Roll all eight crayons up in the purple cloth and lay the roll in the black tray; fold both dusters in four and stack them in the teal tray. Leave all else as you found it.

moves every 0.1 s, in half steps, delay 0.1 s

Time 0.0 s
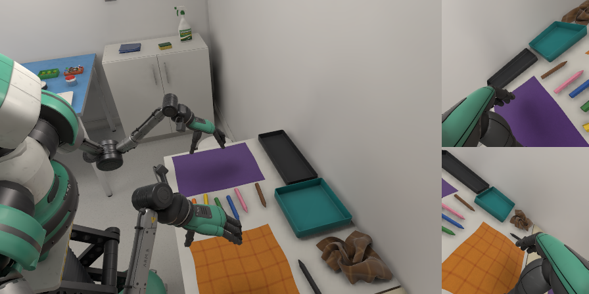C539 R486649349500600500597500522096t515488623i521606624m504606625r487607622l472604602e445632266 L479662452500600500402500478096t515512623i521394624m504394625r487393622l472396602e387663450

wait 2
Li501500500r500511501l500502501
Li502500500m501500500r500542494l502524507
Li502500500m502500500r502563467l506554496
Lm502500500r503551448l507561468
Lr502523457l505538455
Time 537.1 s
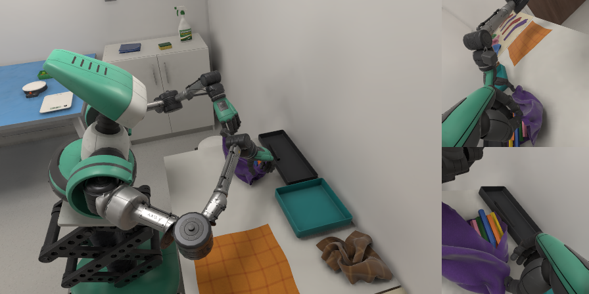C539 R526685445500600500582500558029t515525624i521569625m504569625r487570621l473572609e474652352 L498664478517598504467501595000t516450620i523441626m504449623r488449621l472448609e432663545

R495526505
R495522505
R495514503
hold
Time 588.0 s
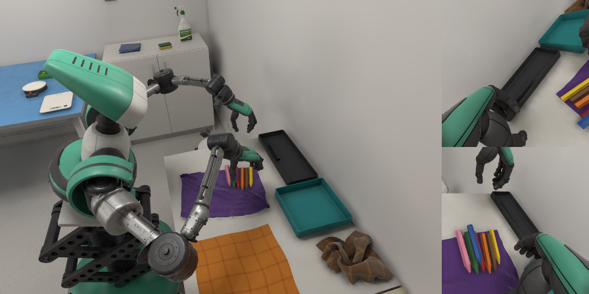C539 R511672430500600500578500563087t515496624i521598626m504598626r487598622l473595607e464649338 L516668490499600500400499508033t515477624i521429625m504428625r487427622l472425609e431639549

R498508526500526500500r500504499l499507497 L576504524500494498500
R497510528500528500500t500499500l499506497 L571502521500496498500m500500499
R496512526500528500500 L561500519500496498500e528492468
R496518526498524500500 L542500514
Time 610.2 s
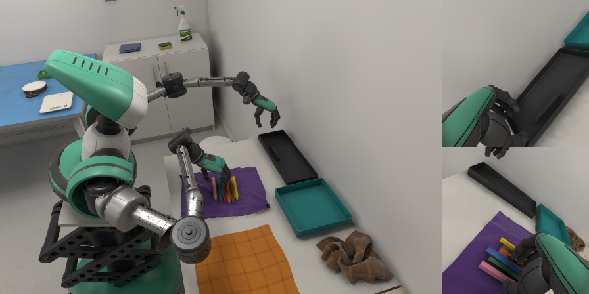C539 R485686436500600500600500509034t515521624i521571625m504570625r488570622l473572609e473652350 L539669498500600500400500504036t515479624i521428625m504428625r487427622l472425610e441639538

R498500500t500502500i500501500m500501500r500501500l500501500
R492504500i500503500
R485508501
R484510500500502500500i500501500
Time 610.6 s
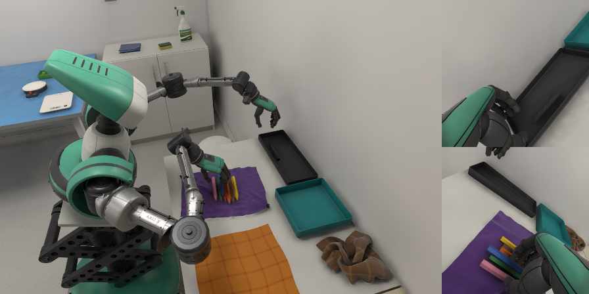C539 R484686436500600500600500509031t515524624i521570625m504570625r488571622l473572609e473652350 L539669498500600500400500504036t515479624i521428625m504428625r487427622l472425610e441639538

R482510500
R482510500
R485512501
R492518500
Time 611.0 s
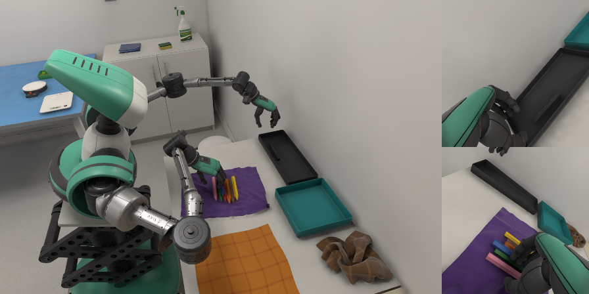C539 R481689436500600500600500508032t515524624i521570625m504571625r488571622l473573609e473653351 L539669498500600500400500504036t515479624i521428625m504428625r487427622l472425610e441639538

R496520499
R498516500
R496510499
R496510499
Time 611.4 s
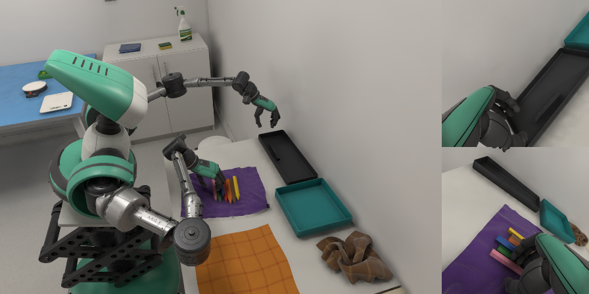C539 R480692436500600500600500508032t515524624i521570625m504570625r488571622l473573609e473655351 L539669498500600500400500504036t515479624i521428625m504428625r487427622l472425610e441639538

R496508499
R498508501
R498510501
R498512501
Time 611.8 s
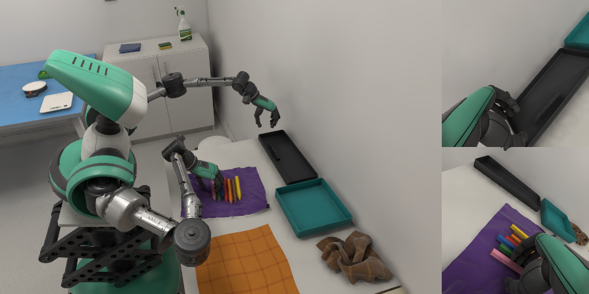C539 R479694436501600500600499508030t515524624i521569625m504568624r488571622l473573609e473656351 L539669498500600500400500504036t515479624i521428625m504428625r487427622l472425610e441639538

R498512500i500502501m500503502
R498512500499500504500i500503501m500504502
Rm500505503r500501500
R500504500
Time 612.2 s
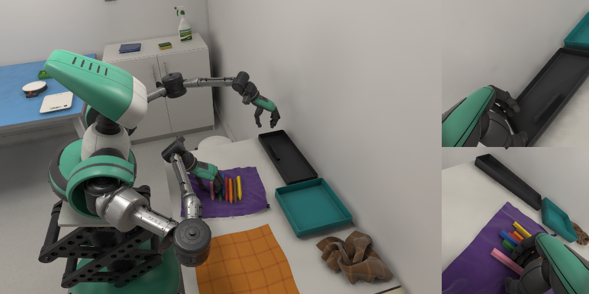C539 R479695436500600500600500508031t515524624i521571626m504569625r488571622l473573609e473657351 L539669498500600500400500504036t515479624i521428625m504428625r487427622l472425610e441639538

Ri500499499
Ri500499500m500503501
Rt500503500i500495500m500496500r500496500l500497500
R502502499t500505500m500494499r500495500l500495500
